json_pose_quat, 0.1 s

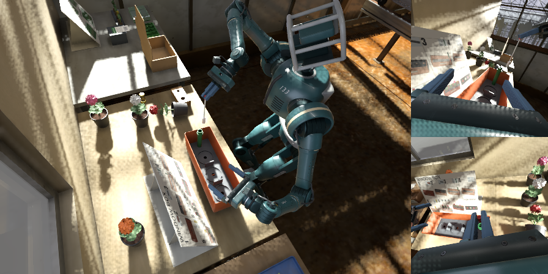R 459 56 339, 69 43 -59, 53 -85 0, 9. L 426 367 206, 64 -76 -7, -77 -64 2, 110. Base. Camera 579 788 1045, -11 -59 -80, -99 11 5
{"right": {"position": [0.459, 0.056, 0.339], "rotation": [0.123, -0.857, -0.246, -0.436], "gripper": 0.009}, "left": {"position": [0.426, 0.367, 0.206], "rotation": [0.296, 0.667, -0.301, 0.614], "gripper": 0.110}, "base": [0.000, 0.000, 0.000]}

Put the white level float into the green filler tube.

{"right": {"position": [0.447, 0.095, 0.348], "rotation": [0.146, -0.844, -0.286, -0.430], "gripper": 0.007}, "left": {"position": [0.426, 0.367, 0.205]}}
